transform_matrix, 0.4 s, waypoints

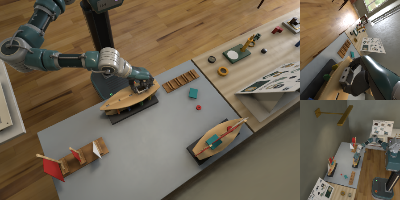R 540 -70 140, 35 -2 -94, 7 100 0, 44, tips 16 15 124, 24 75 125, 7 75 125, -10 42 56, -22 41 51. Base. Camera 874 -294 825, -34 29 -89, 55 83 6
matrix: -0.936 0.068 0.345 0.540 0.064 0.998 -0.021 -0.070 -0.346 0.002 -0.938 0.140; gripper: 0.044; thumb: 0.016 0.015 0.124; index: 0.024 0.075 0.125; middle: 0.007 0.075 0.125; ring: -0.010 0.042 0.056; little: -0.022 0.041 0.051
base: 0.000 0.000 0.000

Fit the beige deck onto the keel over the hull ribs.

matrix: -0.928 0.063 0.366 0.541 0.057 0.998 -0.026 -0.069 -0.367 -0.003 -0.930 0.132; gripper: 0.030; thumb: 0.017 0.039 0.120; index: 0.023 0.063 0.123; middle: 0.006 0.062 0.122; little: -0.021 0.040 0.052
base: 0.001 -0.001 0.000
